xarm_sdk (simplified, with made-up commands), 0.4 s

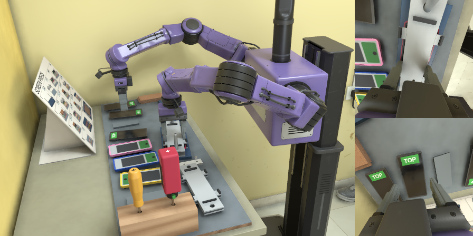R 622 -257 73, 0 0 -100, -2 100 0, 76. L 440 45 56, 0 0 -100, -100 2 0, 55. Base. Camera 514 1119 662, -7 -89 -45, -99 11 -6
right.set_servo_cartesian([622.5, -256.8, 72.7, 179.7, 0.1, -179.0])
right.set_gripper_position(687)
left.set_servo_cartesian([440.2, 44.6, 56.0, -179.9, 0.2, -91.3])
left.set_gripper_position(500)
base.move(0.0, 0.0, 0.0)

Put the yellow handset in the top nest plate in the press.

right.set_servo_cartesian([622.3, -257.0, 72.5, 179.7, 0.1, -179.0])
left.set_servo_cartesian([439.6, 44.7, 60.7, -179.9, 0.1, -91.3])
left.set_gripper_position(735)
